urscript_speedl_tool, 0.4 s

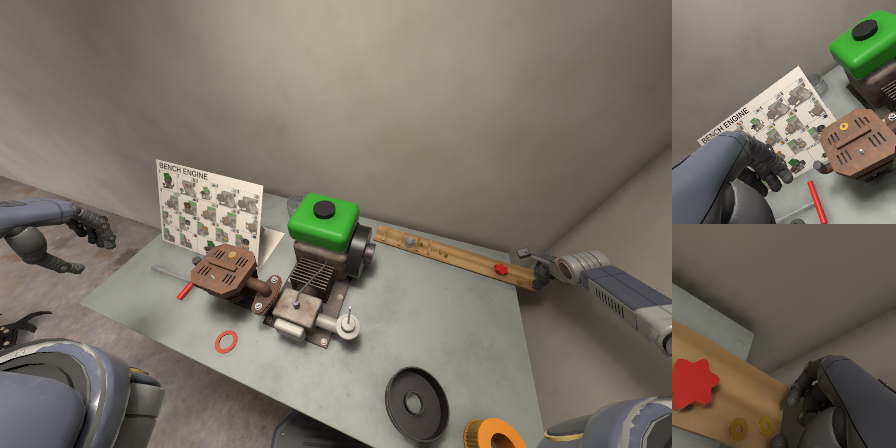R 632 641 355, 11 99 -8, 57 0 82, 16, tips 17 25 106, 17 69 108, 6 43 74, -10 40 66, -22 39 60. L -412 309 219, 1 100 0, -25 0 -97, 35, tips 15 -22 124, 21 -72 126, 4 -72 125, -13 -73 121, -28 -74 110. Base. Head 5 47. Camera 672, 0 73 68, 100 0 0

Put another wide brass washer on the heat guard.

speedl(in_tool([0.001, -0.003, 0.007, 0.00, -0.01, 0.05]), a=5) # right
rq_move(212) # right
set_thumb([0.000, 0.000, 0.000]) # right
set_index([0.000, 0.000, 0.000]) # right
set_middle([0.000, 0.000, 0.000]) # right
set_ring([0.000, 0.000, 0.000]) # right
set_little([0.000, 0.000, 0.000]) # right
speedl(in_tool([0.000, 0.000, 0.000, 0.00, 0.00, 0.00]), a=5) # left
rq_move(161) # left
set_thumb([0.000, 0.000, 0.000]) # left
set_index([0.000, 0.000, 0.000]) # left
set_middle([0.000, 0.000, 0.000]) # left
set_ring([0.000, 0.000, 0.000]) # left
set_little([0.000, 0.000, 0.000]) # left
set_base([0.000, 0.000, 0.000])
set_head([0.00, 0.00])
